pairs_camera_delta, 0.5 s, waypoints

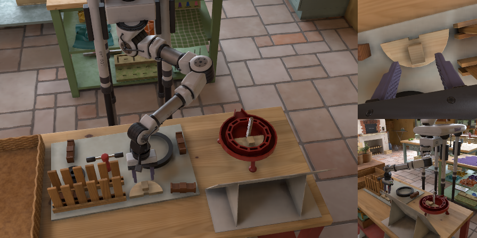R -137 229 1619, 2 79 61, -98 14 -15, 55. Base. Camera 1439, 0 -67 -74

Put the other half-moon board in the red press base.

position x=+2 y=+28 z=+21 grip=-40 | base forward=+0 left=+0 turn_left=+0.0
